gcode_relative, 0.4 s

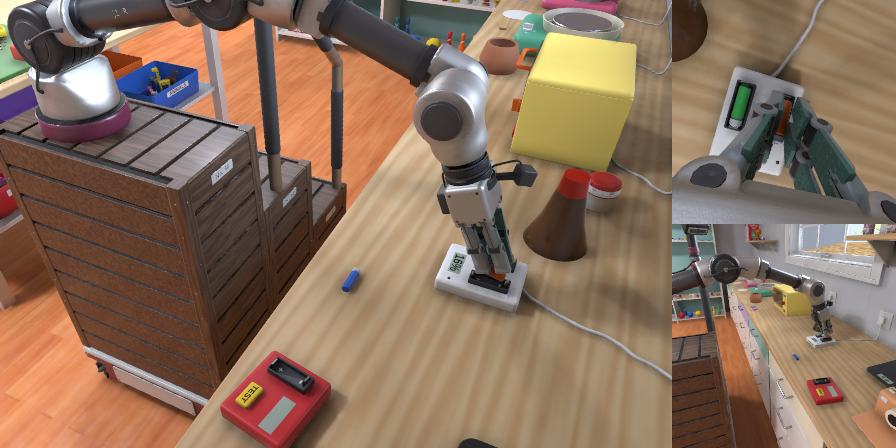R 327 793 860, -1 40 -92, 100 1 -1, 12. Camera 960 822 1398, -71 -32 -63, -42 91 0

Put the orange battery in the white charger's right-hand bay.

G91 G1 X0.3 Y0.5 Z-10.9 A2.7 B0.1 C-0.1 S22.5
